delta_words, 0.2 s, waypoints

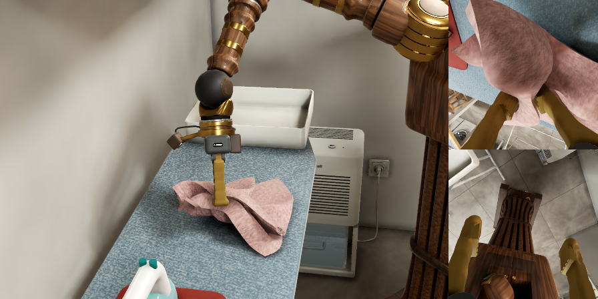R 388 372 1550, 0 100 0, 84 0 54, 100. L -37 633 971, 1 90 -43, -7 43 90, 10. Camera 1566, -2 48 88, 100 4 0

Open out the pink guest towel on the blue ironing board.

R right 0 tipaway 0 L left 28 down 19 near 22 tipnear 6 tipright 3 close 4
